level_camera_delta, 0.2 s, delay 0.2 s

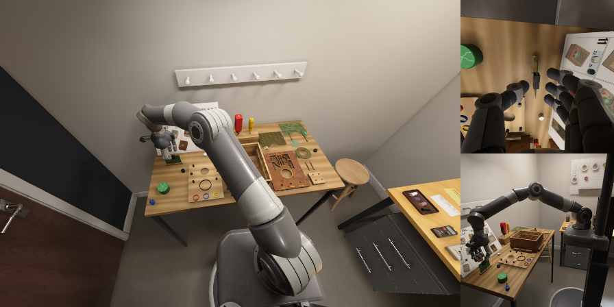R -351 715 594, -1 100 8, -16 -8 98, 32, tips 0 -28 176, 30 26 178, 0 27 178, -30 26 178. Base. Head -5 50. Camera 823, 0 77 64, 100 0 0

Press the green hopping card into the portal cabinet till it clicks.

R502519502496501500501t500500500i500500500m500500500r500501499 B500500500 E500500
